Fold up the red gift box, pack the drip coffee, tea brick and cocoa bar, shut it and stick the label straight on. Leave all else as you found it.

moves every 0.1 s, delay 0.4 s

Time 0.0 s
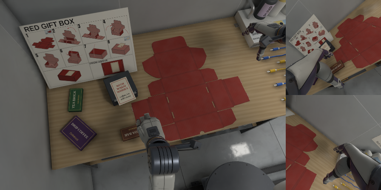C568 R607672369500600500476500597096t515488623i521606624m504606625r487607622l472604602e694643331 L512691287500600500524500403096t515512623i521394624m504394625r487393622l472396602e516696202

hold
R500498500 L500498500
R500494500e500494500 L500494500e500494500
R500487500e500487500 L500487500e500487500
R500480500e500480500 L500480500e500480500
R500474500e499476499 L500474500e499475501
R500472500e499474499 L500472500e498473501
R500473500e499475499 L500473500e499474501
R500476500e500476500 L500476500e500476500
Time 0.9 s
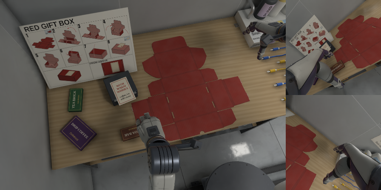C568 R607669369500600500476500597096t515488623i521606624m504606625r487607622l472604602e694639331 L512687287500600500524500403096t515512623i521394624m504394625r487393622l472396602e516692202

R500477500e500477500 L500477500e500477500
R500478500e500477500 L500478500e500477500
R500479500e500478500 L500479500e500479500
R500477500e500478500 L500478500e500478500
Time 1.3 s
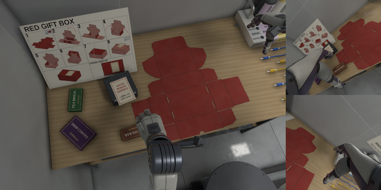C568 R607659369500600500476500597096t515488623i521606624m504606625r487607622l472604602e693629330 L512677287500600500524500403096t515512623i521394624m504394625r487393622l472396602e516683202

R500478500e500478500 L500478500e500478500
R500477500e500478500 L500477500e500477500
R500478500e500478500 L500478500e500478500
R500478500e500478500 L500478500e500478500
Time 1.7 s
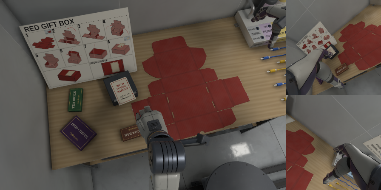C568 R607652369500600500476500597096t515488623i521606624m504606625r487607622l472604602e693623330 L512670287500600500524500403096t515512623i521394624m504394625r487393622l472396602e516676202

R500479500e500478500 L500479500e501479500
R500478500e500477500 L500477500e500477500
R500479500e500478500 L500479500e501478500
R500480500e501479501 L500480500e501480499
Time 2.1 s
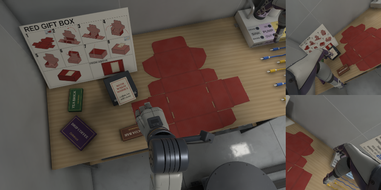C568 R607642369500600500476500597096t515488623i521606624m504606625r487607622l472604602e693613330 L512661287500600500524500403096t515512623i521394624m504394625r487393622l472396602e516666202

R500484500e501481501 L500485500e503483499
R500490500 L500490500
hold
hold
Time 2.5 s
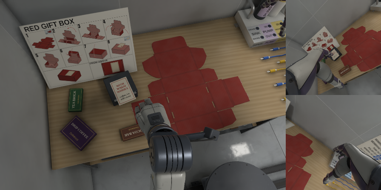C568 R607634369500600500476500597096t515488623i521606624m504606625r487607622l472604602e693604330 L512652287500600500524500403096t515512623i521394624m504394625r487393622l472396602e516658202

hold
hold
hold
B500501500
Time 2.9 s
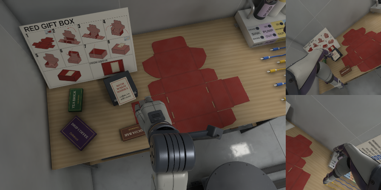C568 R607631368500600500476500597096t515488623i521606624m504606625r487607622l472604602e694601331 L512649287500600500524500403096t515512623i521394624m504394625r487393622l472396602e516655202

L500500500 B500508500
B500521499
B501536498
B502549497
B501558497
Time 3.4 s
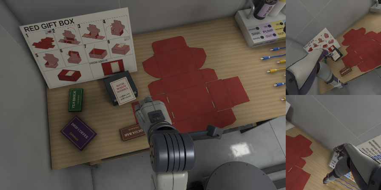C568 R607631368500600500476500597096t515488623i521606624m504606625r487607622l472604602e693601330 L512649287500600500524500403096t515512623i521394624m504394625r487393622l472396602e515655202

B501564497
B501565497
B501563497
B501558497
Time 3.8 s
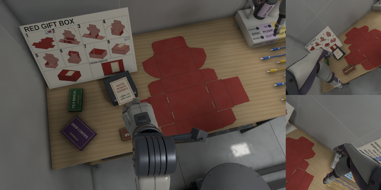C568 R593631366500600500476500597096t515488623i521606624m504606625r487607622l472604602e676601326 L497649284500600500524500403096t515512623i521394624m504394625r487393622l472396602e498655199

B501550498
B500538498
B500525499
B500511499
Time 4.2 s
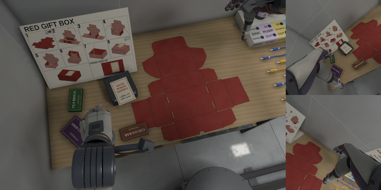C568 R568631360500600500477500597096t515488623i521606624m504606625r487607622l472604602e652601320 L472649279500600500523500403096t515512623i521394624m504394625r487393622l472396602e472655194

hold
hold
hold
hold
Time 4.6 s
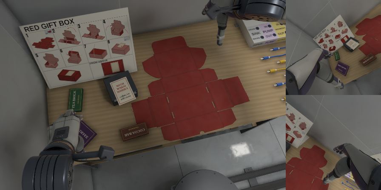C568 R554631357501600500477500597096t515488623i521606624m504606625r487607622l472604602e640601317 L457650277501600500522500403096t515512623i521394624m504394625r487393622l472396602e461655192

hold
hold
hold
hold
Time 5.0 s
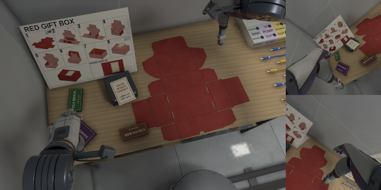C568 R556631357500600500478500597096t515488623i521606624m504606625r487607622l472604602e641601317 L459649277500600500522500403096t515512623i521394624m504394625r487393622l472396602e461655192

L509515505t500489501i500511501m500512500r500512500l500509504
L518530511500499500500
L528544516500498500500t500488501i500512501m500512500r500512500l500507504
L531547519t500495500i500504500l500504502
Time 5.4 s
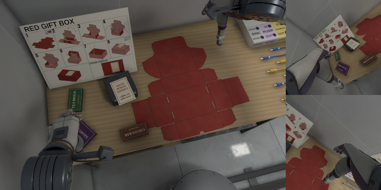C568 R555631357500600500478500597096t515488623i521606624m504606625r487607622l472604602e641601317 L458649277500600500522500403096t515512623i521394624m504394625r487393622l472396602e461655192

L532550519500498500500t500496500m500501500r500503500
L532551519t500489501i500505500m500503500
L532551518500498500500t500497500i500501500m500501500
L533551519501498500500t500501500
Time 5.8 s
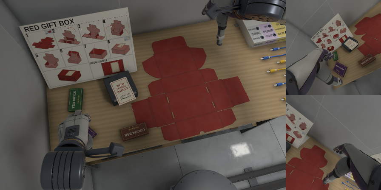C568 R555631357500600500478500597096t515488623i521606624m504606625r487607622l472604602e641601317 L465660281500600500524500403079t515500624i521407626m504406625r488406622l472404606e463660191

L532550519501498500500
L531550519l501501500
L529552517500498500500
L525554515l501501501
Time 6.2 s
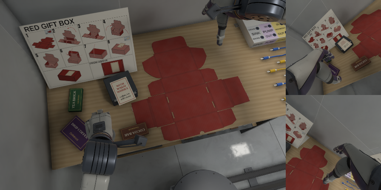C568 R555631357500600500478500597096t515488623i521606624m504606625r487607622l472604602e641601317 L477679288500600499526499403069t515493625i521410626m504409625r488408622l472406607e465663191

L518553512l500499500
L511549508
L505540505
L503531502
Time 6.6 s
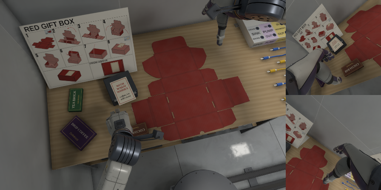C568 R555631357500600500478500597096t515488623i521606624m504606625r487607622l472604602e641601317 L487696294499600500528500404073t515497625i521409626m504408625r488408622l473407608e466668195

L501518501
hold
hold
hold
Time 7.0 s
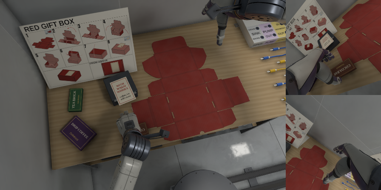C568 R555631357500600500478500597096t515488623i521606624m504606625r487607622l472604602e641601317 L493716298500600499529500404074t515497625i521409626m504408625r488408622l473406608e474679196

L500507501500501500500
L500514501
L500518501
L500516500t500496500i500503500m500505500r500505500l500506502
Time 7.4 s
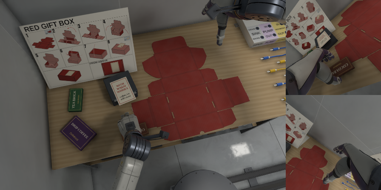C568 R555631357500600500478500597096t515488623i521606624m504606625r487607622l472604602e641601317 L493719298500600500529500404074t515497625i521409626m504408625r488408622l473406608e475680196

L500511500
L500507500i500504500m500505500r500505500
L500503500t500497500i500503500m500503500r500503500
Li500501500m500501500
